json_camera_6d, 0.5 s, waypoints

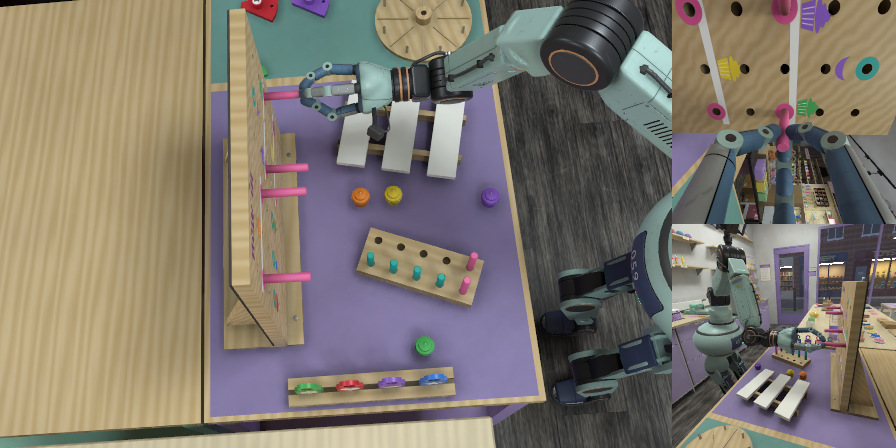R -51 -229 1292, -99 8 6, -10 -77 -63, 7, tips 0 -12 145, 9 5 145, -10 6 145. Base. Camera 1368, -6 -35 -94
{"arm": {"position": [-0.051, -0.229, 1.292], "rotation": [0.008, 0.635, -0.772, -0.101, -0.768, -0.633], "gripper": 0.007, "thumb": [0.000, -0.012, 0.145], "index": [0.009, 0.005, 0.145], "middle": [-0.010, 0.006, 0.145]}, "base": [0.000, 0.000, 0.000]}

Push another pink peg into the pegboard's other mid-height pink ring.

{"arm": {"position": [-0.073, -0.226, 1.292], "rotation": [0.007, 0.636, -0.772, -0.101, -0.767, -0.633], "gripper": 0.011, "thumb": [0.000, 0.008, 0.132], "index": [-0.015, -0.008, 0.127], "middle": [0.013, -0.010, 0.127]}, "base": [0.000, 0.000, 0.000]}
